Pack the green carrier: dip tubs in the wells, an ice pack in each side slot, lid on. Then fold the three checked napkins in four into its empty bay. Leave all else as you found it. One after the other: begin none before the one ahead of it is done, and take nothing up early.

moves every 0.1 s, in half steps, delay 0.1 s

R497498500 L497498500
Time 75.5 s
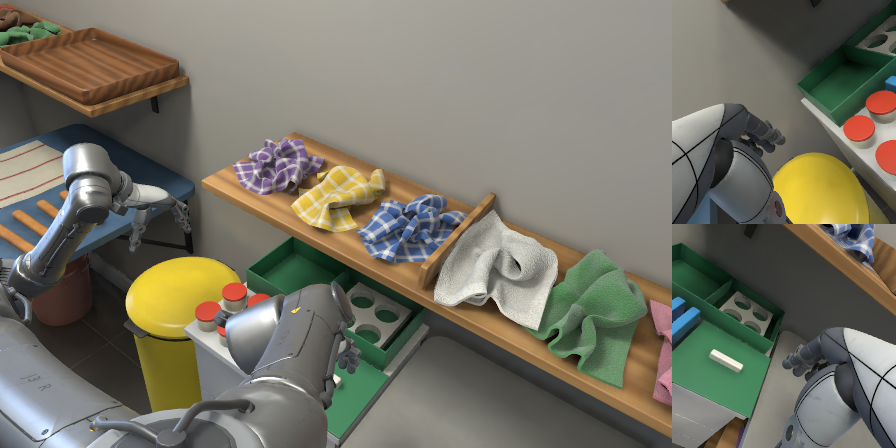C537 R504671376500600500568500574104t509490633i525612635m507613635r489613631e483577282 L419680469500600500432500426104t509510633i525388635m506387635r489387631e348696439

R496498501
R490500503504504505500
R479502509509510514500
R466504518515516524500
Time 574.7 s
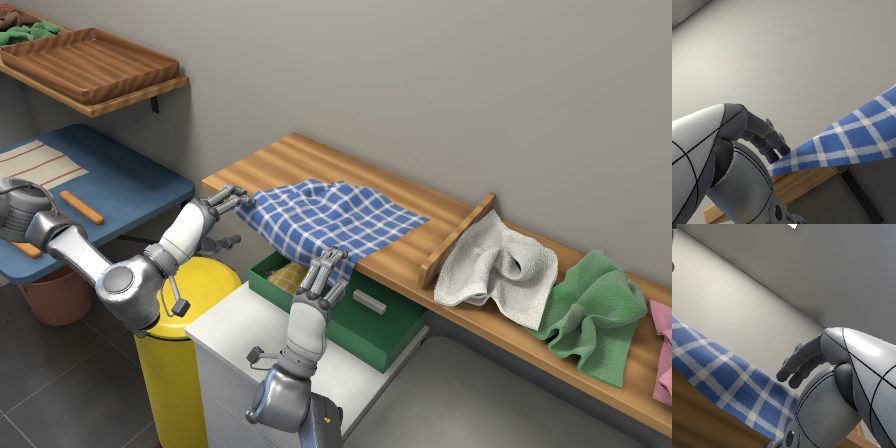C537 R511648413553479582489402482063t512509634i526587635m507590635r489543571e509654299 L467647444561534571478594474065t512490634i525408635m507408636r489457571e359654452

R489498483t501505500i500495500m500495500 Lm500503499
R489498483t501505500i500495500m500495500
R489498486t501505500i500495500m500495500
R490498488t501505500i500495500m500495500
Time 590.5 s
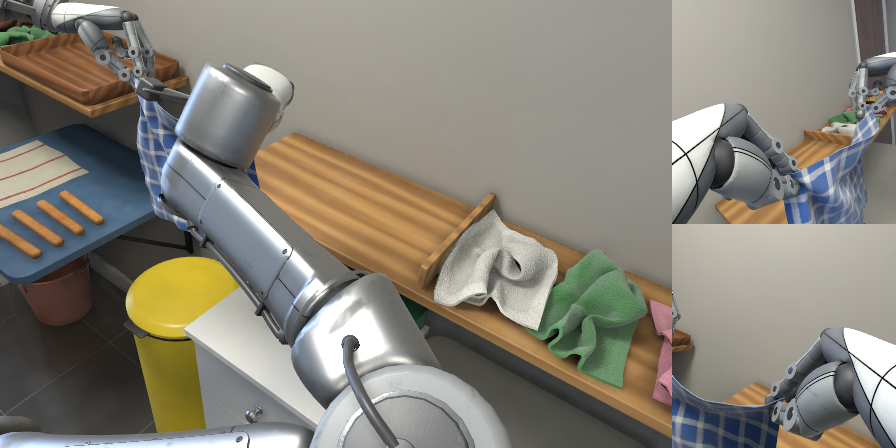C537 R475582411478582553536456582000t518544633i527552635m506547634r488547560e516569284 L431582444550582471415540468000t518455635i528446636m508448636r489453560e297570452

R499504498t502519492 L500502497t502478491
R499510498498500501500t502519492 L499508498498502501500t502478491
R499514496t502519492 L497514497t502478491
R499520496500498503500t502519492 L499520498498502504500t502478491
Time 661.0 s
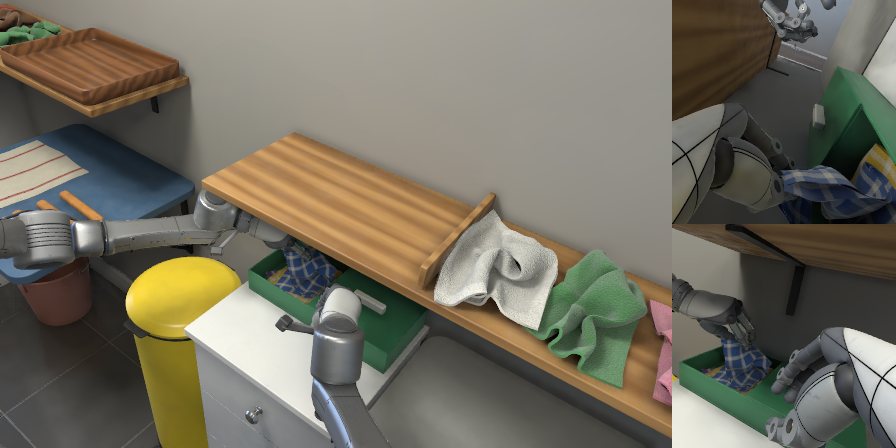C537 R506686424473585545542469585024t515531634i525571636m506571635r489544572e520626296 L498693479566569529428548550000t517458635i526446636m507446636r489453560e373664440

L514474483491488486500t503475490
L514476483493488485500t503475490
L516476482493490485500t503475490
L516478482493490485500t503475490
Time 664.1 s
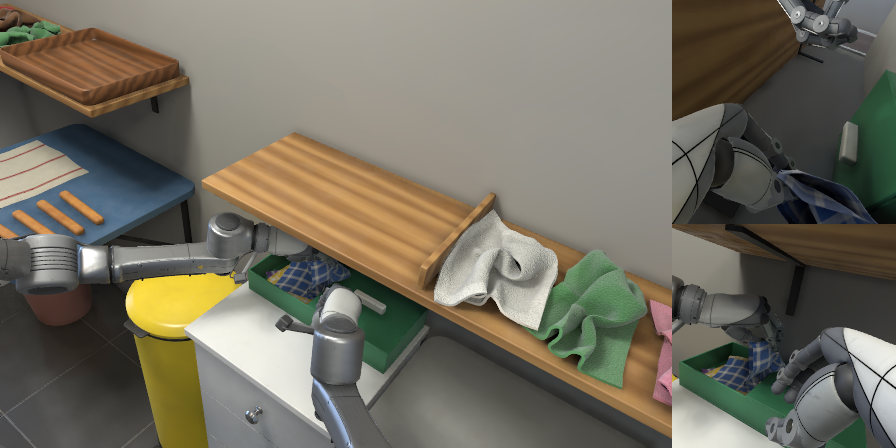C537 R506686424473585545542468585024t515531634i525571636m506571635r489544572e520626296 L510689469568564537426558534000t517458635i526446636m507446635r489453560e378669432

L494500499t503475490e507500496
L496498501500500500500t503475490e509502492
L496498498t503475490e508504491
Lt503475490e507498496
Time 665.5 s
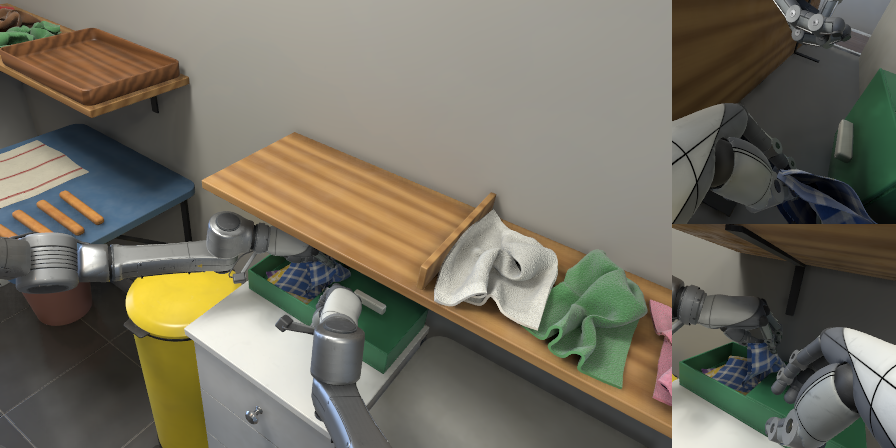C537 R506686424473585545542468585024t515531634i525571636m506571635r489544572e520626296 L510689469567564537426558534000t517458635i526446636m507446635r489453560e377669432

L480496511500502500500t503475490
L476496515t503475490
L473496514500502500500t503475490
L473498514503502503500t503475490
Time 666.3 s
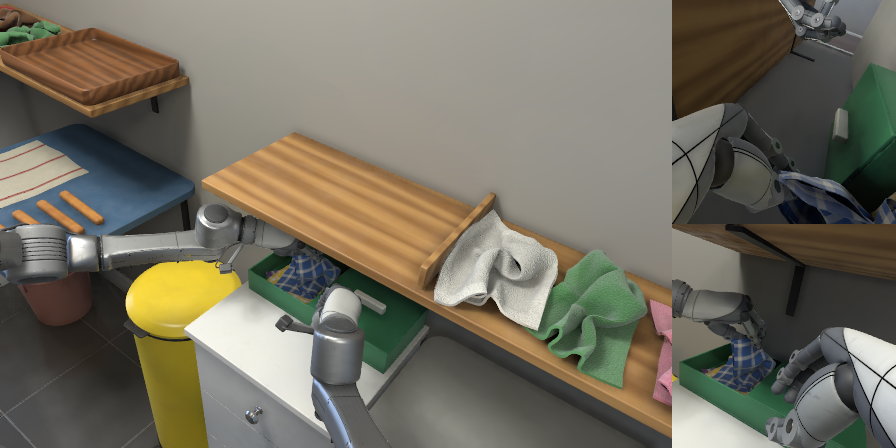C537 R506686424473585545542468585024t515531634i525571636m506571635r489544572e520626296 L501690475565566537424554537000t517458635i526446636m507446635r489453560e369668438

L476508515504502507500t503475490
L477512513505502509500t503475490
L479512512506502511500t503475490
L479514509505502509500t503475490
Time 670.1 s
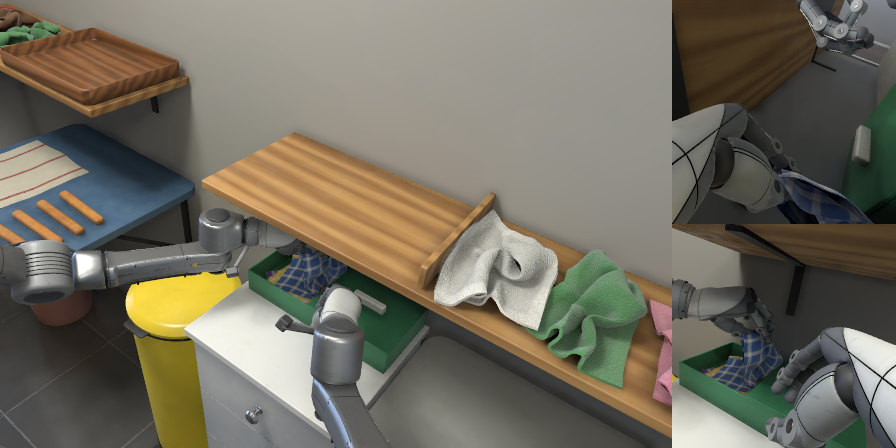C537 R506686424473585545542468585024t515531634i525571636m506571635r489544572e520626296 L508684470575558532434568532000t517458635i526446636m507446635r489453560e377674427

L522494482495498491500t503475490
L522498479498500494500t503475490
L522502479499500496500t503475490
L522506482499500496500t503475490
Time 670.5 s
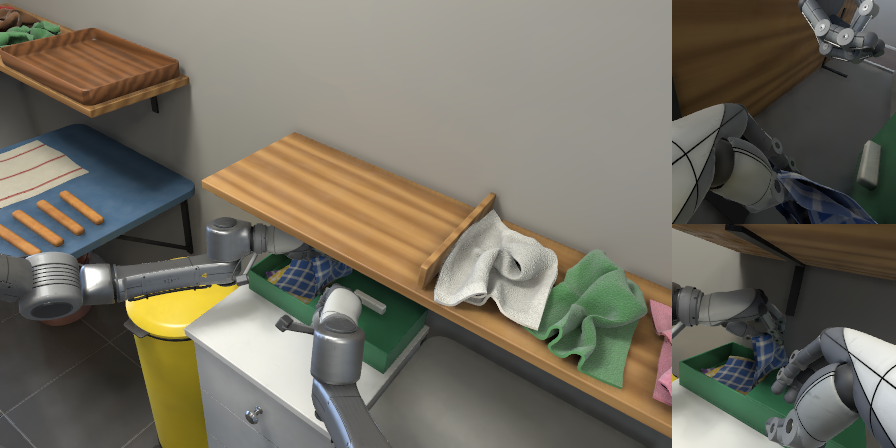C537 R506686424473585545542468585024t515531634i525571636m506571635r489544572e520626296 L513685467578555531438572530000t517458635i526446636m507446635r489453560e383675421

L520512484t503475490
L517516483500498500500t503475490
L514518486503498503500t503475490
L510518490t503475490
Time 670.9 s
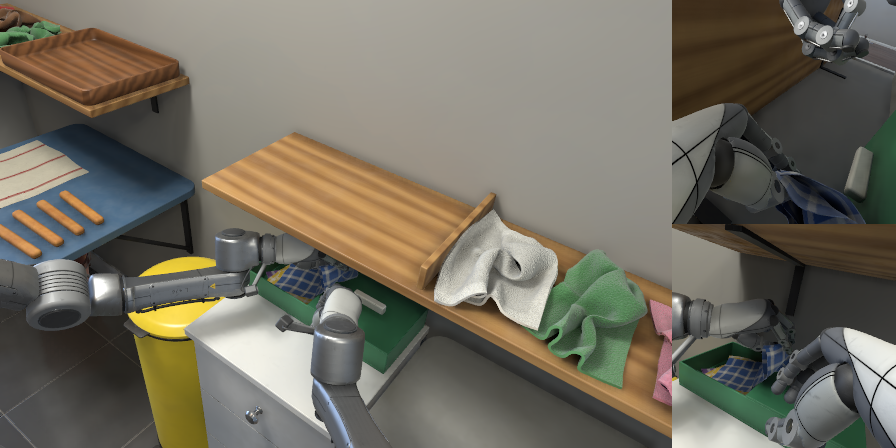C537 R506686424473585545542468585024t515531634i525571636m506571635r489544572e520626296 L518689463578554531437572530000t517458635i526446636m507446635r489453560e388674416

L506516492500500503500t503475490
L505512493500500503500t503475490
L503506495t503475490
L500504497t503475490
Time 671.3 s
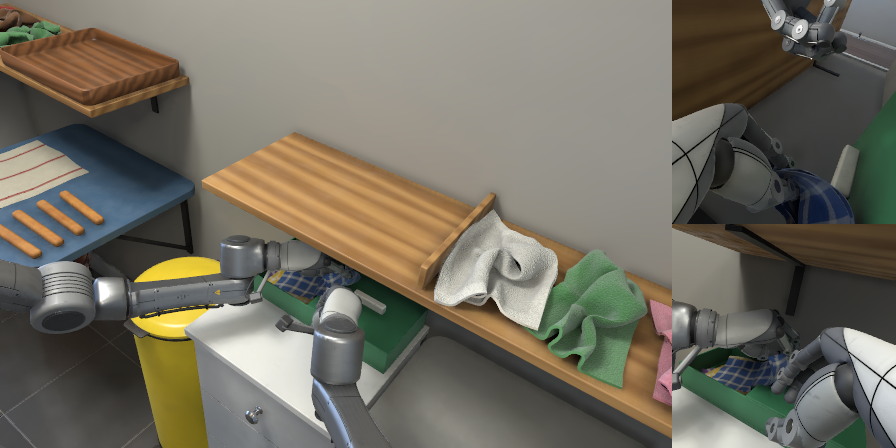C537 R506686424473585545542468585024t515531634i525571636m506571635r489544572e520626296 L520692462577555531437571530000t517458635i526446636m507446635r489453560e391673415

Lt503475490
Lt503475490
Lt503475490
Lt503475490
Lt503475490
L494498499t503475490
L493500501t503475490
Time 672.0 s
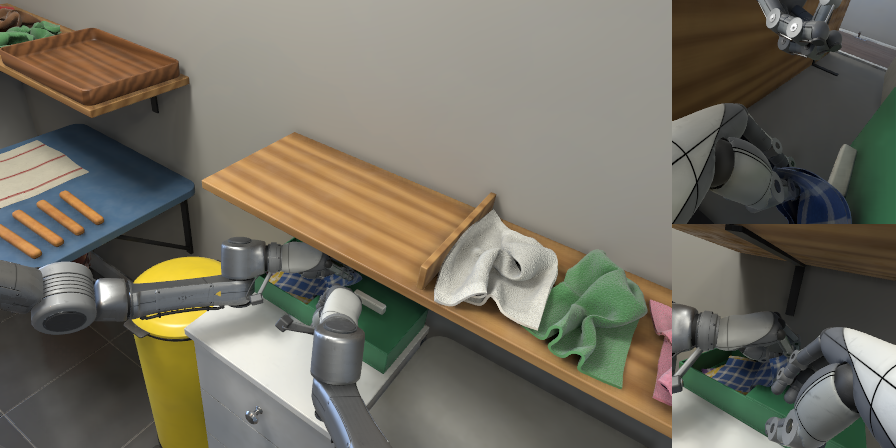C537 R506686424473585545542468585024t515531634i525571636m506571635r489544572e520626296 L520692462577556531436571530000t517458635i526446636m507446635r489453560e391673414

L490504503t503475490
L485508507t503475490
L482512510t503475490
L480514511t503475490
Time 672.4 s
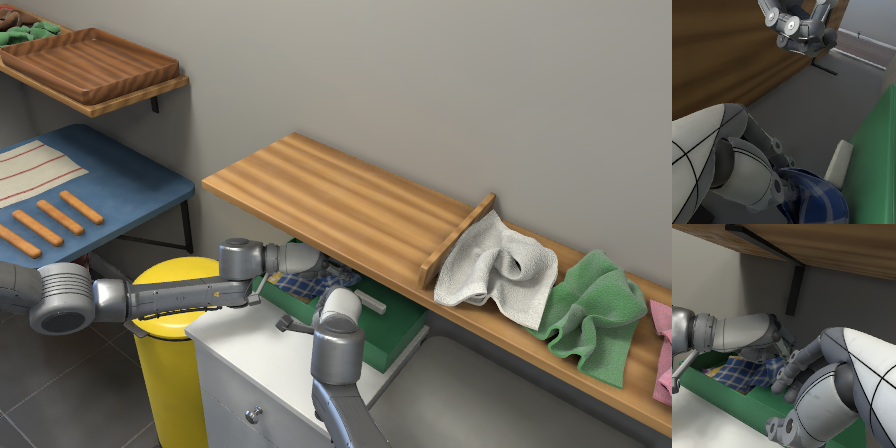C537 R506686424473585545542468585024t515531634i525571636m506571635r489544572e520626296 L518694463577556531436571530000t517458635i526446636m507446635r489453560e390674415

L479512512t503475490
L477510513t503475490
L477506513500502500500t503475490
L476504515t503475490
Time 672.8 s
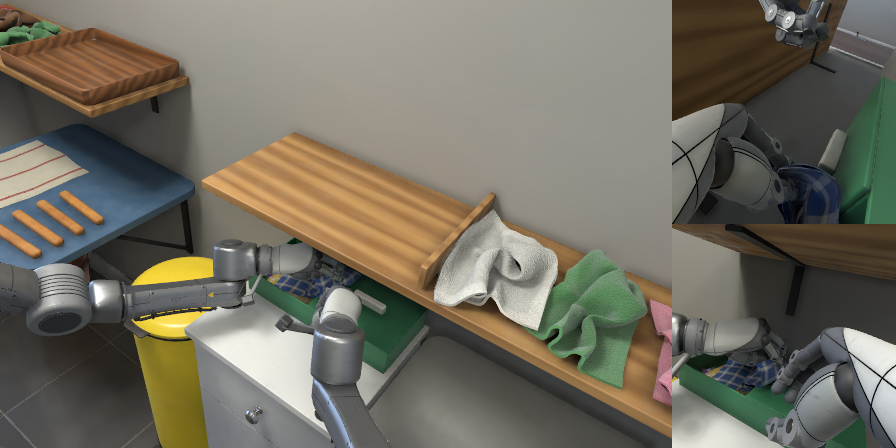C537 R506686424473585545542468585024t515531634i525571636m506571635r489544572e520626296 L514697466577556531437571531000t517458635i526446636m507446635r489453560e387675416

L476504515500502500500t503475490
L476504515t503475490
L476504515501502502500t503475490
L476504512t503475490
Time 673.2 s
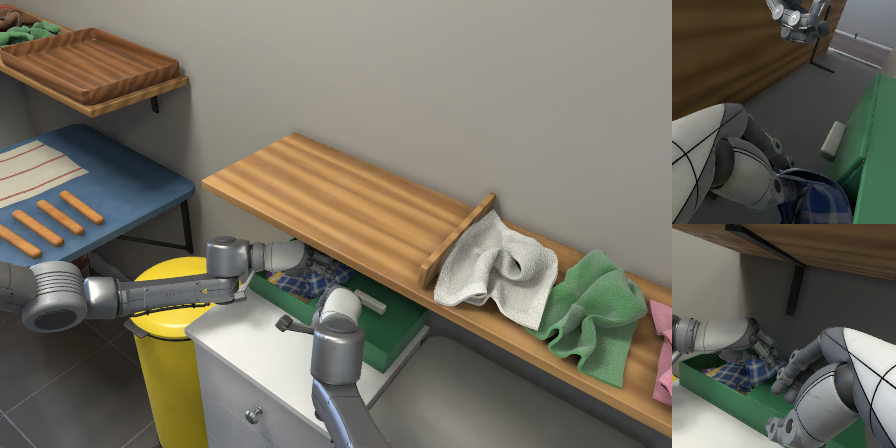C537 R506686424473585545542468585024t515531634i525571636m506571635r489544572e520626296 L509698469577556530437570532000t517458635i526446636m507446635r489453560e384676418

L476502512501502502500t503475490
L476504515503502503500t503475490
L476504515501502504500t503475490
L477504513501502504500t503475490
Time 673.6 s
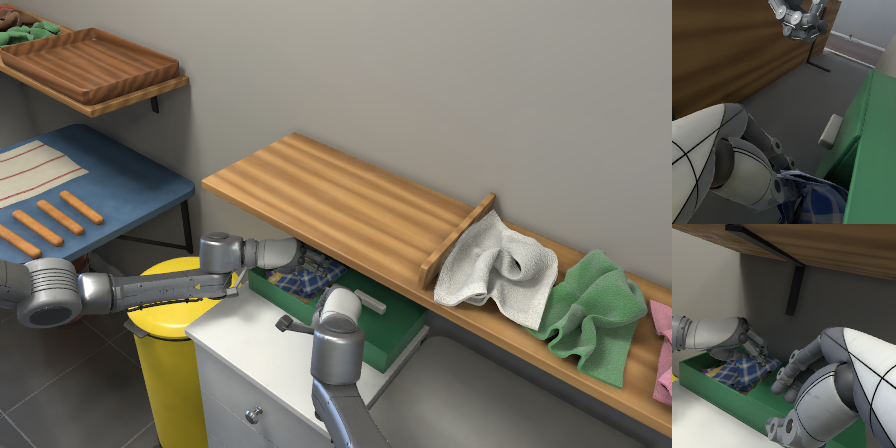C537 R506686424473585545542468585024t515531634i525571636m506571635r489544572e520626296 L504700473576558530435568533000t517458635i526446636m507446635r489453560e380676421

L477504513503502503500t503475490
L477504513503502503500t503475490
L475506513502502506500t503475490e492498509
L476506512504502507500t503475490
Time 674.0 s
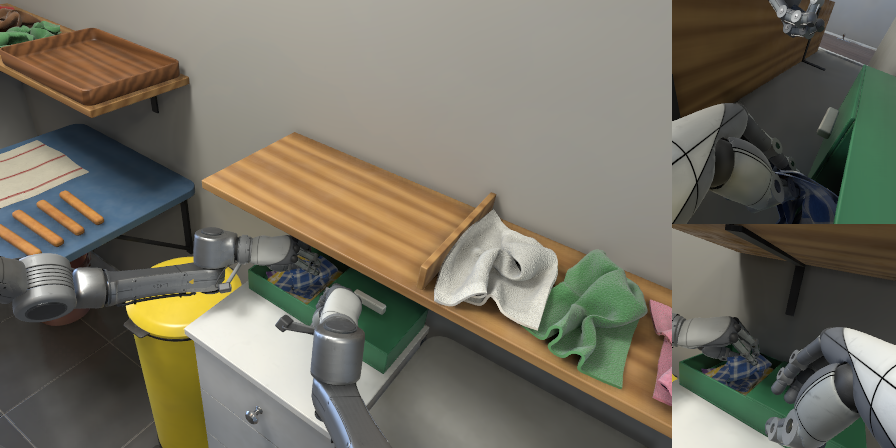C537 R506686424473585545542468585024t515531634i525571636m506571635r489544572e520626296 L500701475575559530434566535000t517458635i526446636m507446635r489453560e377676423

L479506512504500507500t503475490
L477506513504500507500t503475490
L477508513504502507500t503475490
L477506513505504509500t503475490
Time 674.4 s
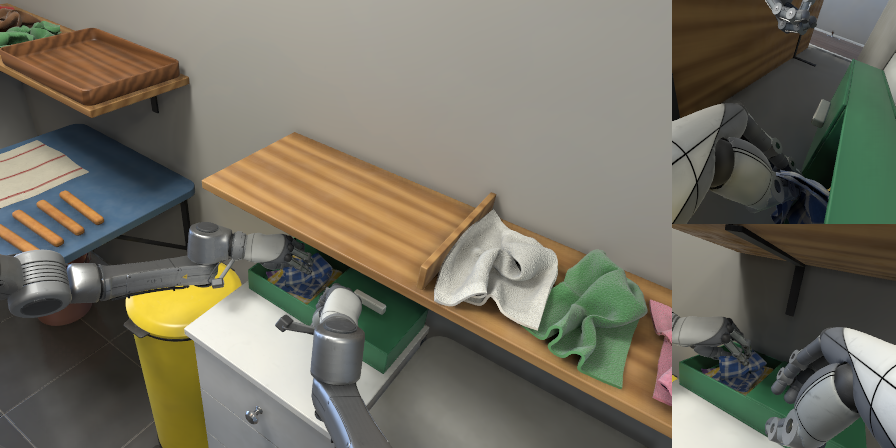C537 R506686424473585545542468585024t515531634i525571636m506571635r489544572e520626296 L496704478571563531430561538000t517458635i526446636m507446635r489453560e373676426

L479504512505502509500t503475490
L482506510506502511500t503475490
L484506508505502509500t503475490
L488502507504502507500t503475490
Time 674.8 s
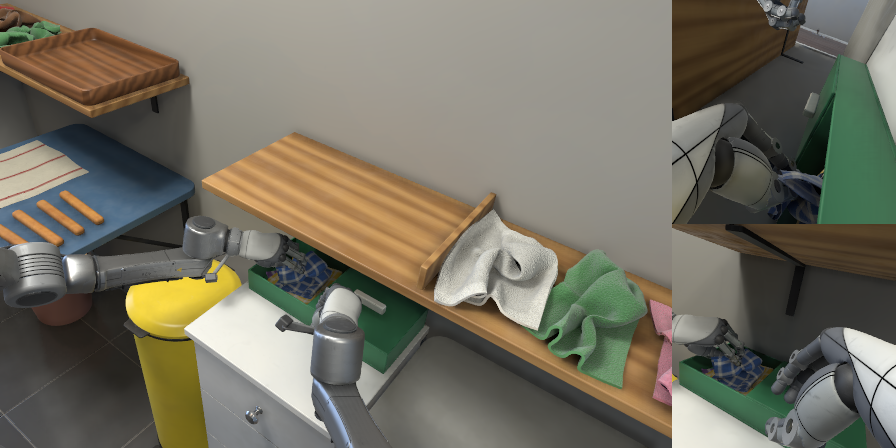C537 R506686424473585545542468585024t515531634i525571636m506571635r489544572e520626296 L492706481567566533427554541000t517458635i526446636m507446635r489453560e370674430

L491500505504500505500t503475490
L496498501503500503500t503475490
L496500498t503475490
Lt503475490
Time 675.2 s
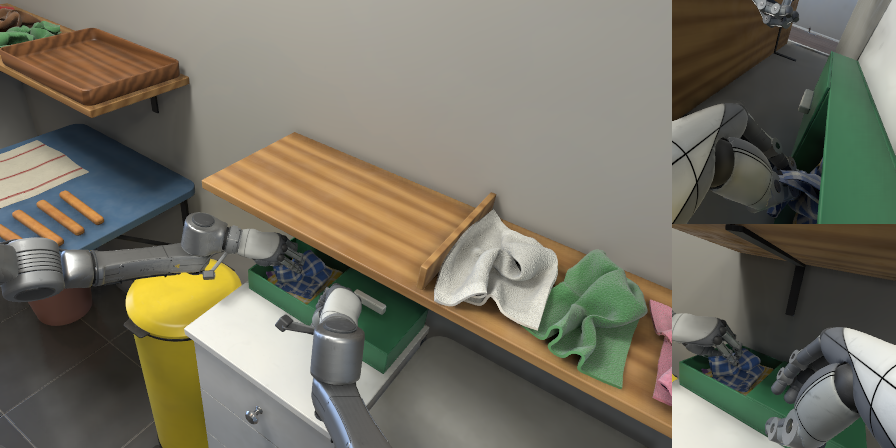C537 R506686424473585545542468585024t515531634i525571636m506571635r489544572e520626296 L492706481566567534425552542000t517458635i526446636m507446635r489453560e369674432

Lt503475490
L497496500t503475490
Lt503475490
L497492500t503475490
L499488498499502498500t503475490
L500478497498502494500t503475490
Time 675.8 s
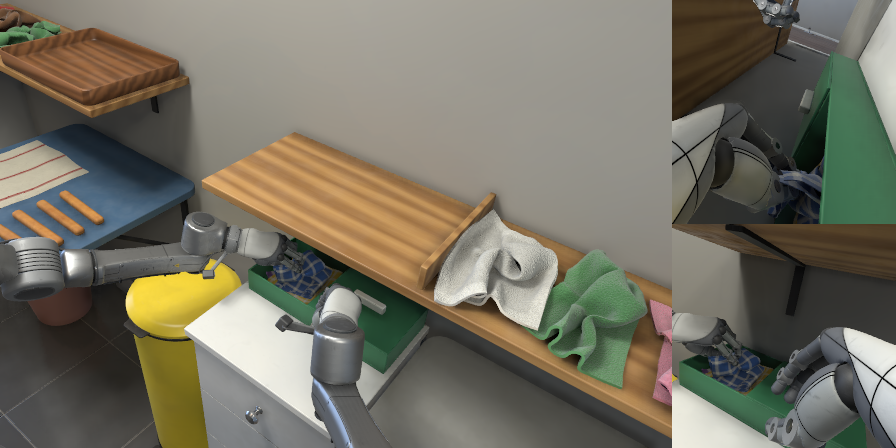C537 R506686424473585545542468585024t515531634i525571636m506571635r489544572e520626296 L492705481566567533426552542000t517458635i526446636m507446635r489453560e369673432

L502468499496502493500t503475490
L502460499495502491500t503475490
L502454499494502489500t503475490
L500456500491502486500t503475490
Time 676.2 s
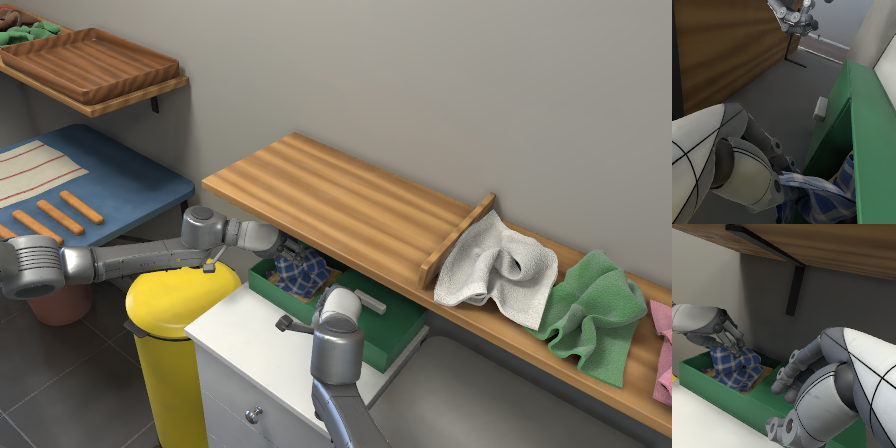C537 R506686424473585545542468585024t515531634i525571636m506571635r489544572e520626296 L493698481571564530430558541000t517458635i526446636m507446635r489453560e369673433

L498460501490502482500t503475490
L497464503488502479500t503475490
L495466504488502479500t503475490
L495464504488502479500t503475490
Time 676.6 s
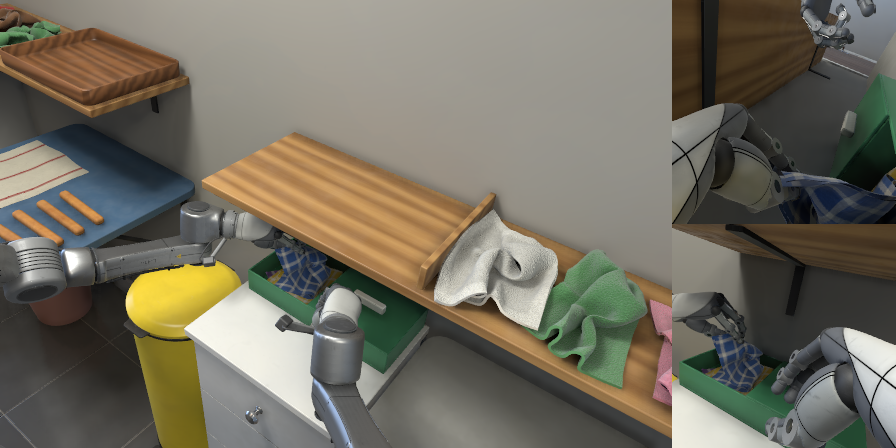C537 R506686424473585545542469585024t515531634i525571636m506571635r489544572e520626296 L493690482579556523439570537000t517458635i526446636m507446635r489453560e370674431

L495464504488502479500t503475490
L495466504488502479500t503475490
L494468505488502479500t503475490
L492470506488502479500t503475490
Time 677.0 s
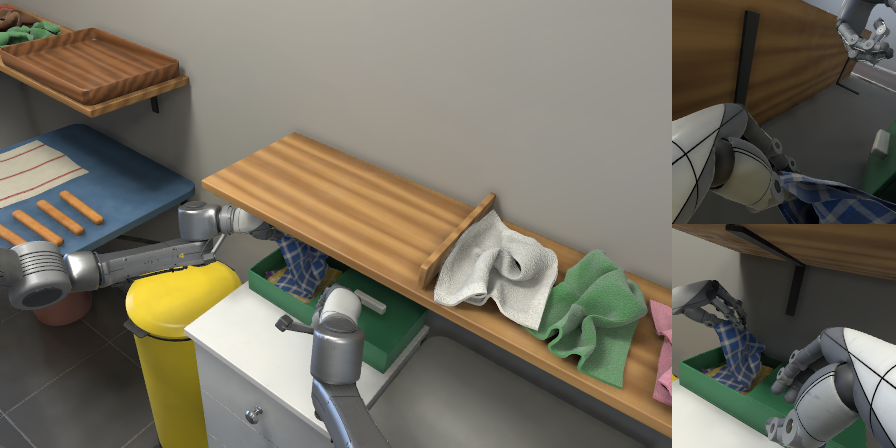C537 R506686424473585545542468585024t515531634i525571636m506571635r489544572e520626296 L492682483587545517452582531000t517458635i526446636m507447635r489453560e373675429

L491472505486502480500t503475490
L491472505486502480500t503475490
L491472508488502479500t503475490
L491472508488502479500t503475490
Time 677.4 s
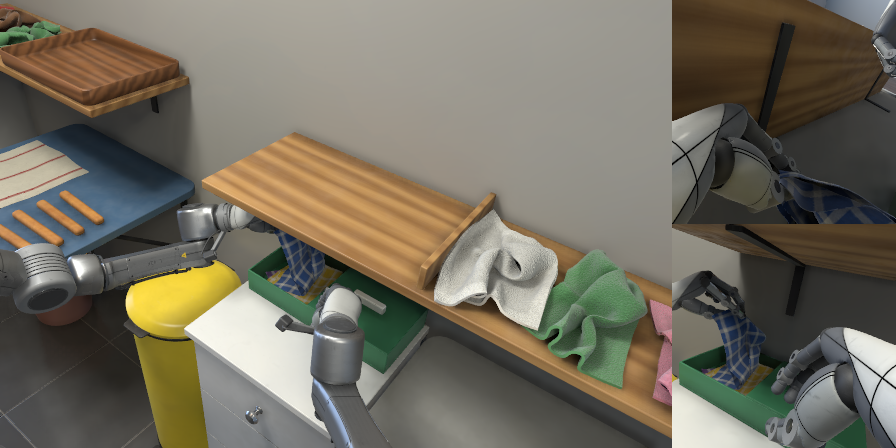C537 R506686424473585545542468585024t515531634i525571636m506571635r489544572e520626296 L491677484594533512465591523000t517458635i526446636m507447635r489453560e376674427

L489472506485502479500t503475490
L488476507486502480500t503475490
L488478507486502480500t503475490
L486476509486502480500t503475490
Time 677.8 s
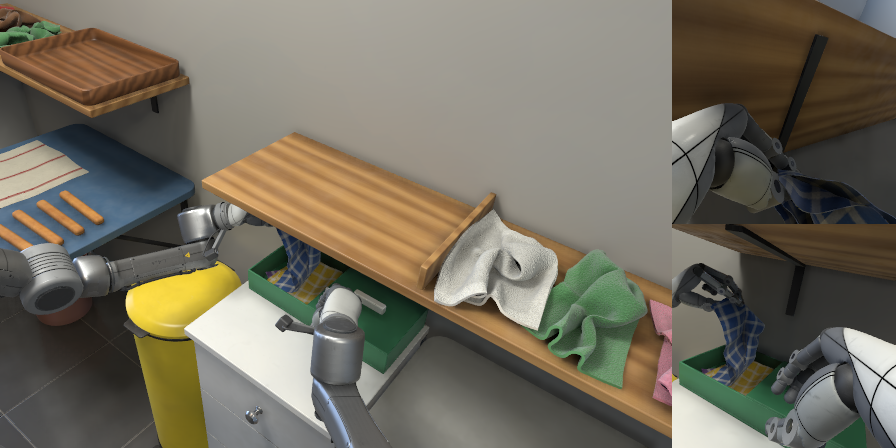C537 R506686424473585545542468585024t515531634i525571636m506571635r489544572e520626296 L489671486598520507479597514000t517458635i526446636m507447635r489453560e380673426

L485476510486502480500t503475490
L482476512488500479500t503475490
L479478512486500480500t503475490
L477480513485502479500t503475490
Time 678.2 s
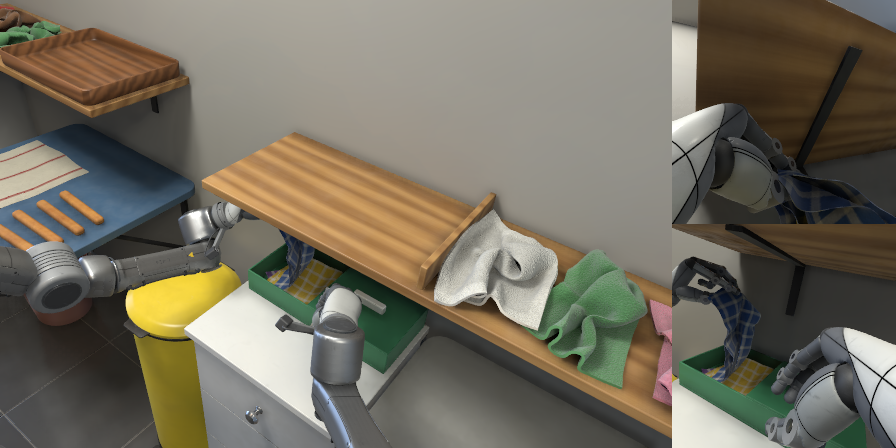C537 R506686424473585545542468585024t515531634i525571636m506571635r489544572e520626296 L486666488600506505494600505000t517458635i526446636m507447635r489453560e383672426

L476482515486502480500t503475490
L473482517489500483500t503475490
L468484521491500489500t503475490
L462486523t503475490
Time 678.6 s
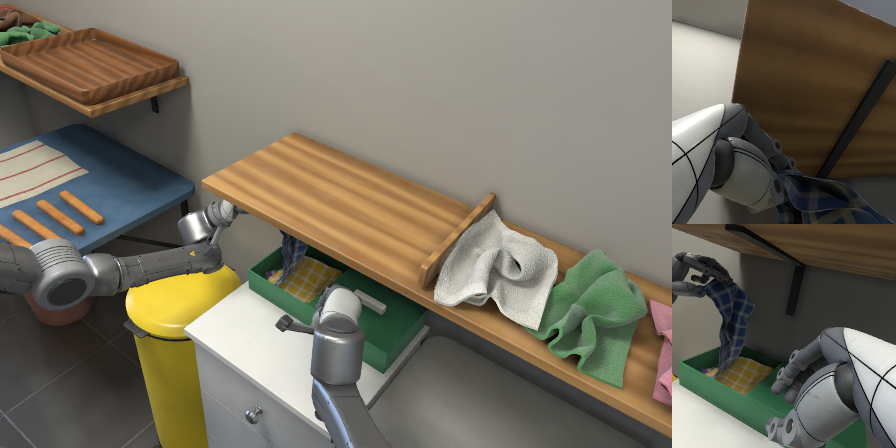C537 R506686424473585545542468585024t515531634i525571636m506571635r489544572e520626296 L480662493600494504506600496000t517458635i526446636m507447635r489453560e384670426

L459488526t503475490
L459490526500500497500t503475490
L459490526t503475490
L461488524t503475490
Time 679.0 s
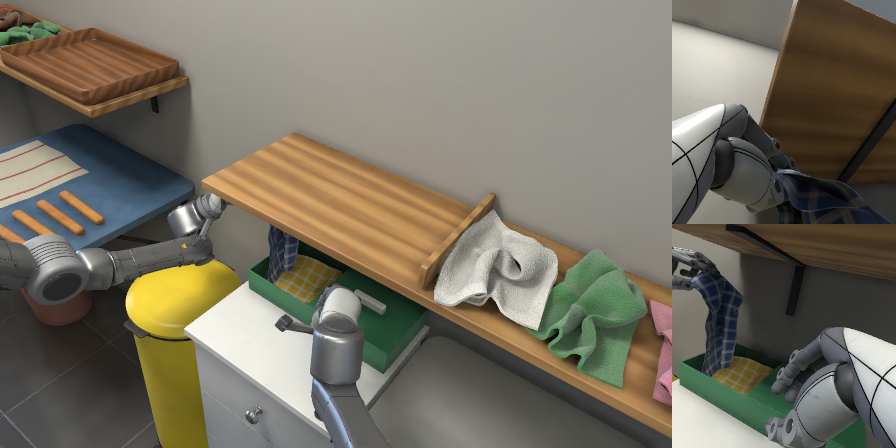C537 R506686424473585545542468585024t515531634i525571636m506571635r489544572e520626296 L473661498600493504507600495000t517458635i526446636m507447635r489453560e380670430

L461486524t503475490
L461480522503502503500t503475490
L461476522505500506500t503475490
L464472522504500507500t503475490
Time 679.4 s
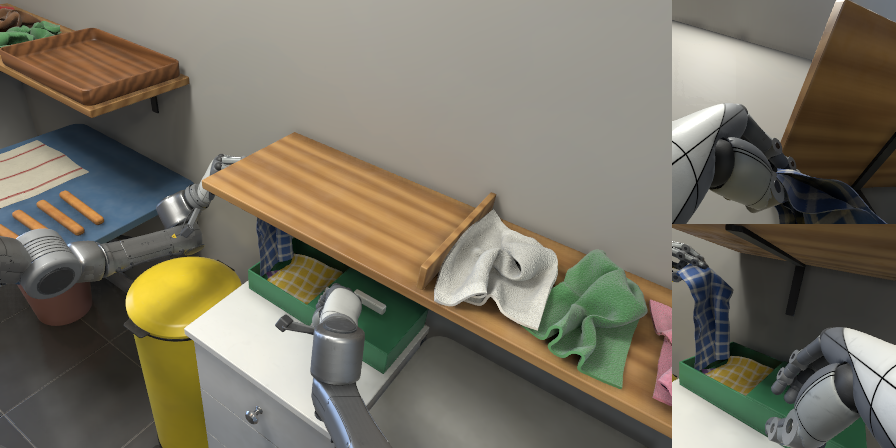C537 R506686424473585545542468585024t515531634i525571636m506571635r489544572e520626296 L466658504600496503504600497000t517458635i526446636m507447635r489453560e374670433

L465470521505500509500t503475490
L470468517506500508500t503475490
L473468514505500506500t503475490
L477470513504500505500t503475490
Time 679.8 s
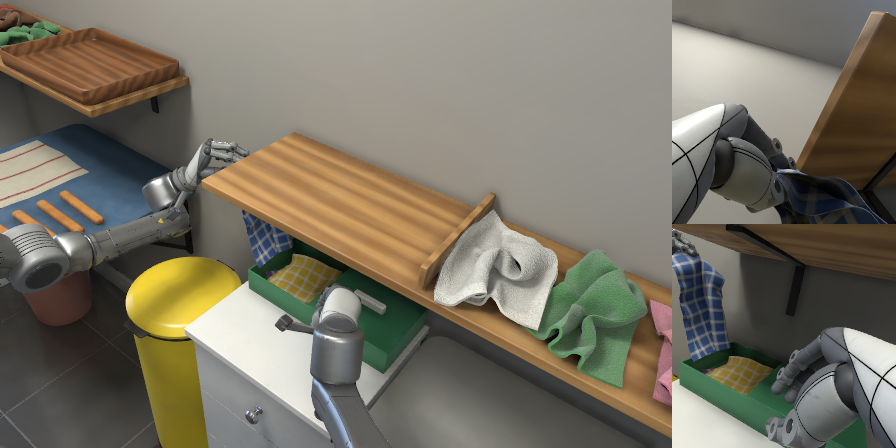C537 R506686424473585545542468585024t515531634i525571636m506571635r489544572e520626296 L460652508600502503498600501000t517458635i526446636m507447635r489453560e367670437

L482472510504500505500t503475490e495490512
L485476507504500505500t503475490
L490480503t503475490
L491486502503500500500t503475490
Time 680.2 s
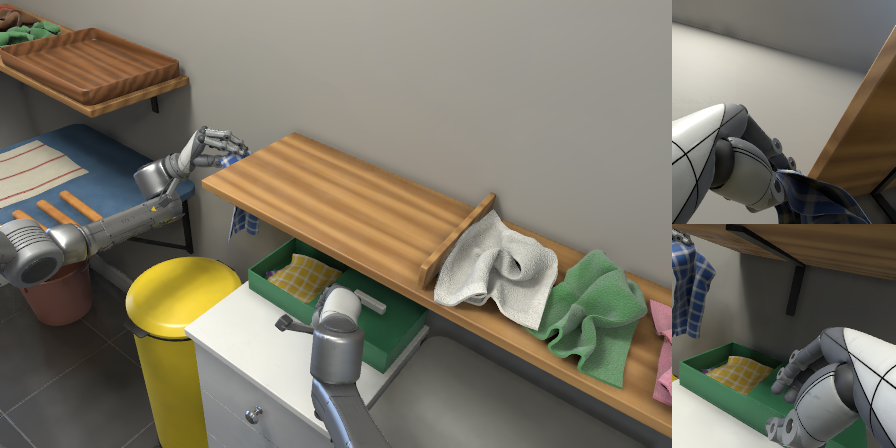C537 R506686424473585545542469585024t515531634i525571636m506571635r489544572e520626296 L457647510600505503495600503000t517458635i526446636m507447635r489453560e364669439

L493490501t503475490
Lt503475490
L499496498500500500500t503475490
L499498498t503475490
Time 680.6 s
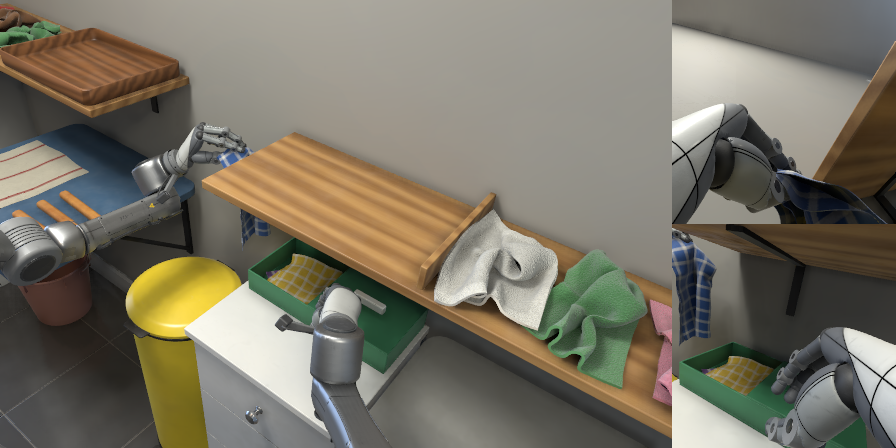C537 R506686424473585545542469585024t515531634i525571636m506571635r489544572e520626296 L456646511600505503495600504000t517458635i526446636m507447635r489453560e364669439

Lt503475490
Lt503475490
Lt503475490
L497498497t503475490
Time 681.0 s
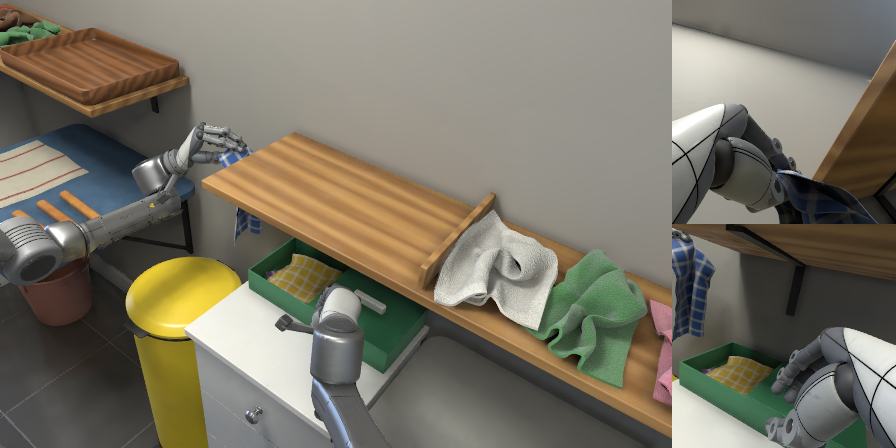C537 R506686424473585545542469585024t515531634i525571636m506571635r489544572e520626296 L456646511600505503495600504000t517458635i526446636m507447635r489453560e364669439

L499498496t503475490
Lt503475490
Lt503475490
Lt503475490
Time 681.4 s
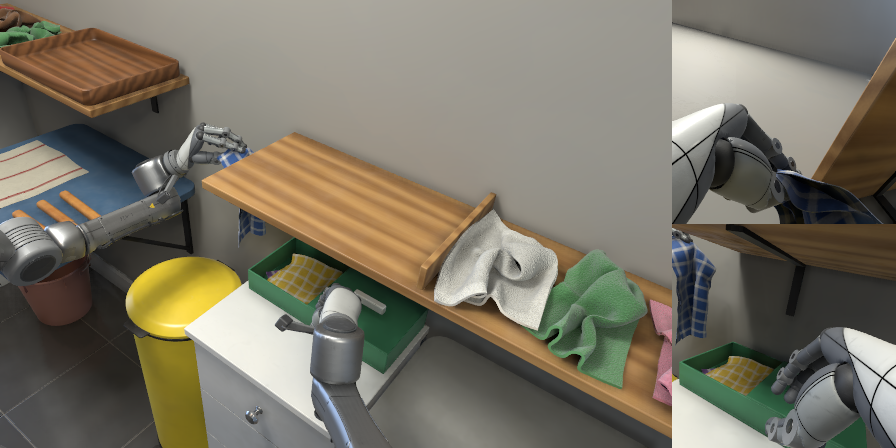C537 R506686424473585545542469585024t515531634i525571636m506571635r489544572e520626296 L456646510600505503495600504000t517458635i526446636m507447635r489453560e364669439

Lt503475490
Lt503475490
Lt503475490
Lt503475490
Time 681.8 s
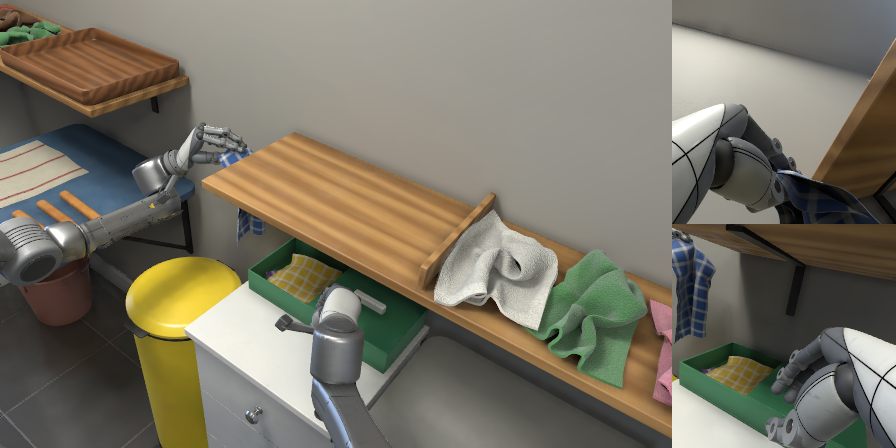C537 R506686424473585545542469585024t515531634i525571636m506571635r489544572e520626296 L456646510600505503495600504000t517458635i526446636m507447635r489453560e364669439

Lt503475490
Lt503475490
Lt503475490
Lt503475490
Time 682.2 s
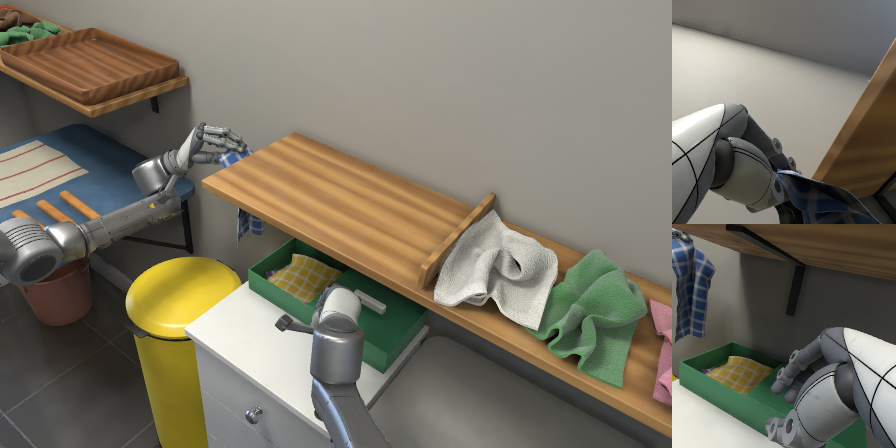C537 R506686424473585545542469585024t515531634i525571636m506571635r489544572e520626296 L456646510600505503495600504000t517458635i526446636m507447635r489453560e364669439

Lt503475490
Lt503475490
Lt503475490
Lt503475490
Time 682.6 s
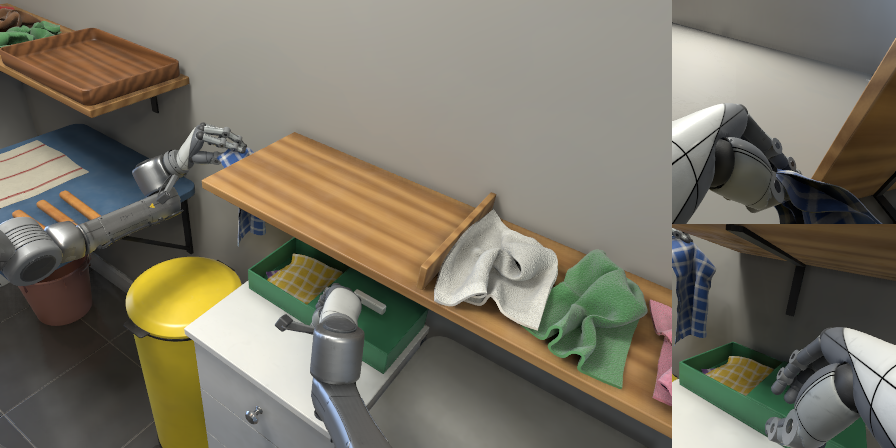C537 R506686424473585545542469585024t515531634i525571636m506571635r489544572e520626296 L456646510600505503495600504000t517458635i526446636m507447635r489453560e364669439

Lt503475490
Lt503475490
Lt503475490
Lt503475490
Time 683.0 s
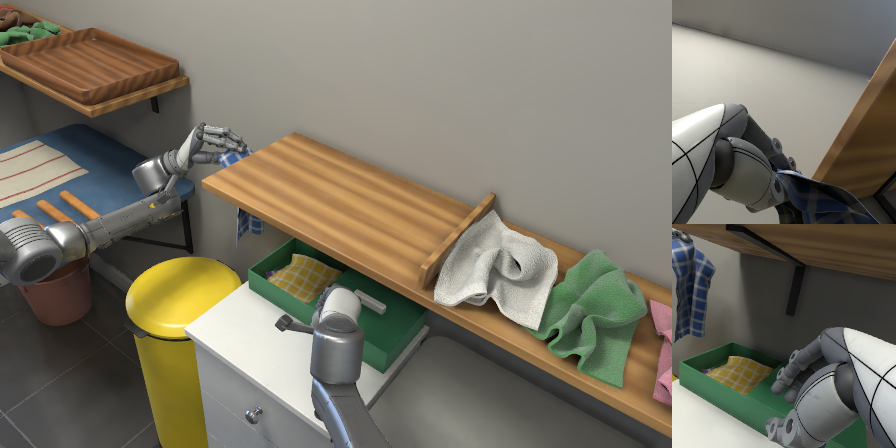C537 R506686424473585545542469585024t515531634i525571636m506571635r489544572e520626296 L456646510600505503495600504000t517458635i526446636m507447635r489453560e364669439

Lt503475490
Lt503475490
Lt503475490
Lt503475490
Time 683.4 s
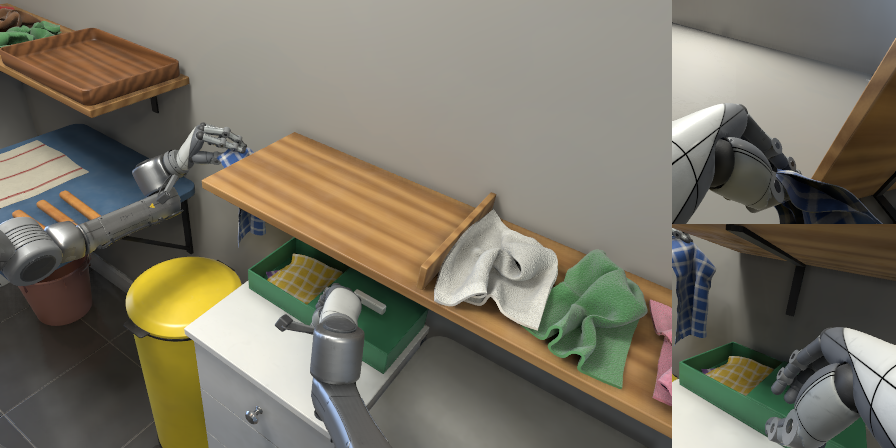C537 R506686424473585545542469585024t515531634i525571636m506571635r489544572e520626296 L456646510600505503495600504000t517458635i526446636m507447635r489453560e364669439

Lt503475490
Lt503475490
Lt503475490
Lt503475490
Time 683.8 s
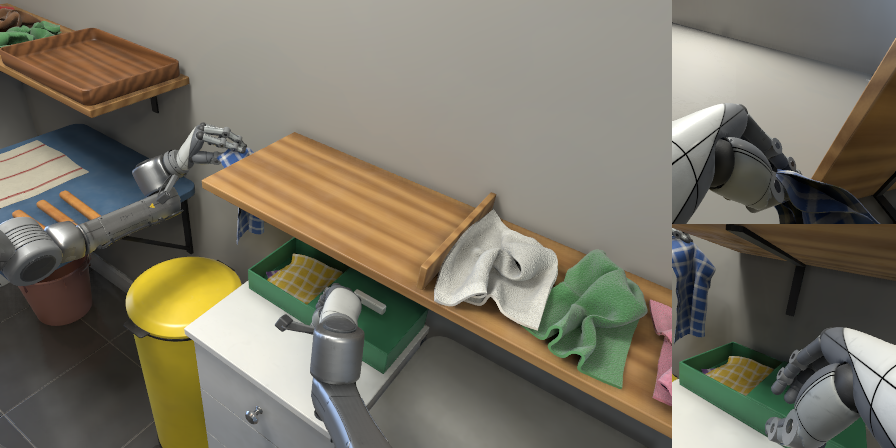C537 R506686424473585545542469585024t515531634i525571636m506571635r489544572e520626296 L456646510600505503495600504000t517458635i526446636m507447635r489453560e364669439

Lt503475490
Lt503475490
Lt503475490
Lt503475490
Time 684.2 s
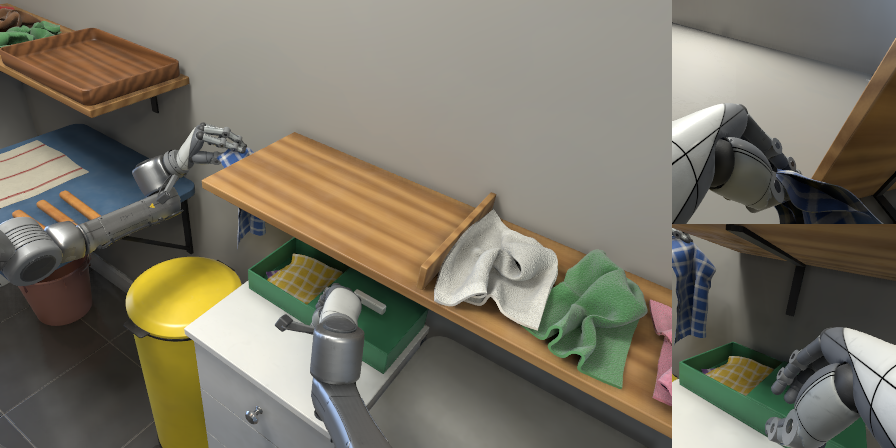C537 R506686424473585545542469585024t515531634i525571636m506571635r489544572e520626296 L456646510600505503495600504000t517458635i526446636m507447635r489453560e364669439

L499500496t503475490
L502502496t503475490
L503508495t503475490
L506512492499500498500t503475490
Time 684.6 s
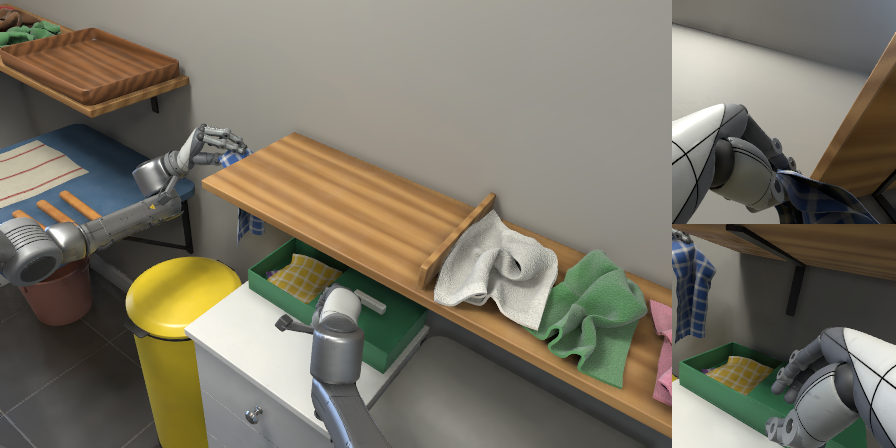C537 R506686424473585545542469585024t515531634i525571636m506571635r489544572e520626296 L457647510600505503495600504000t517458635i526446636m507447635r489453560e364669439

L510518490497500497500t503475490
L513520487497500497500t503475490
L516522485497500497500t503475490
L517524483496500495500t503475490
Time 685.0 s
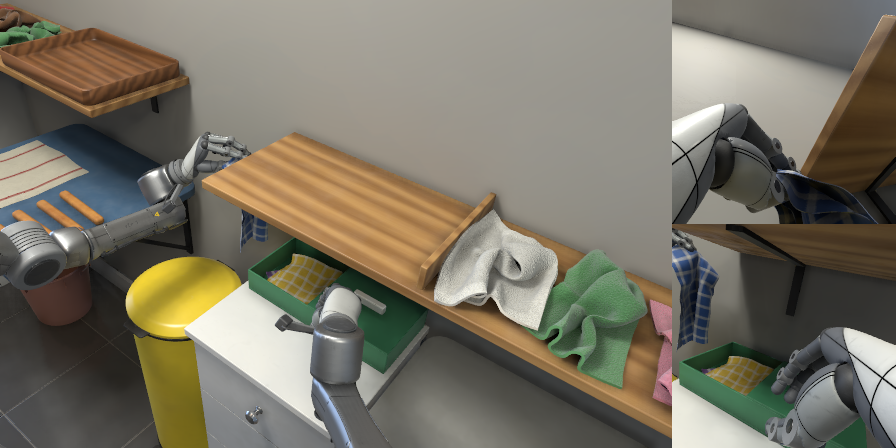C537 R506686424473585545542469585024t515531634i525571636m506571635r489544572e520626296 L460653508600502503498600502000t517458635i526446636m507447635r489453560e367670437

L519524482495500494500t503475490
L522524482495500494500t503475490
L523520481494500492500t503475490
L523516481494500492500t503475490
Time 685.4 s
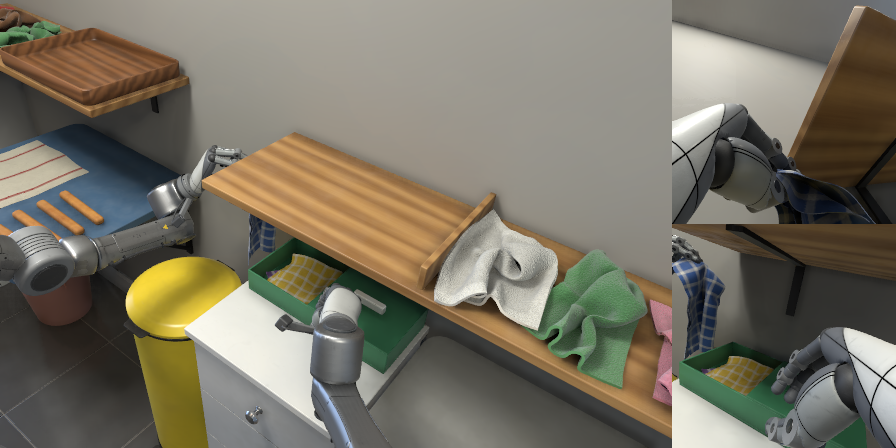C537 R506686424473585545542469585024t515531634i525571636m506571635r489544572e520626296 L465657505600498503502600498000t517458635i526446636m507447635r489453560e373670434

L525516480494500492500t503475490
L525514477495500494500t503475490
L525510477496500495500t503475490
L526504478t503475490
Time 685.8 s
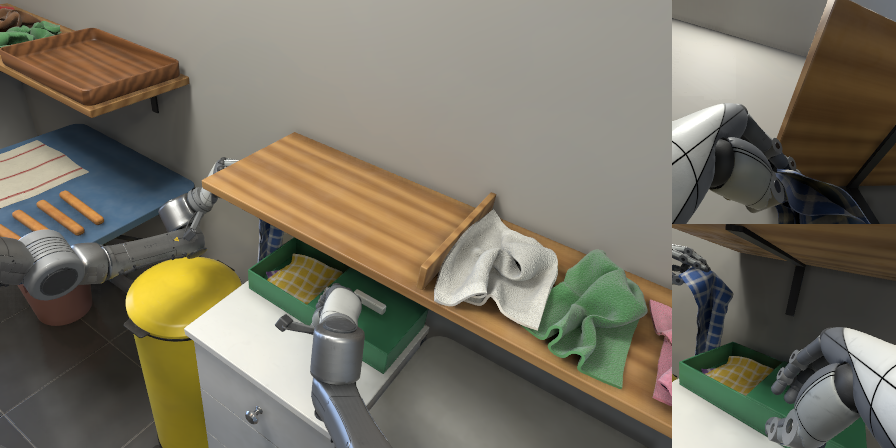C537 R506686424473585545542469585024t515531634i525571636m506571635r489544572e520626296 L471661500600493504507600495000t517458635i526446636m507447635r489453560e379670431

L528502477t503475490
L527502476t503475490
L525502477499498498500t503475490
L526502478t503475490
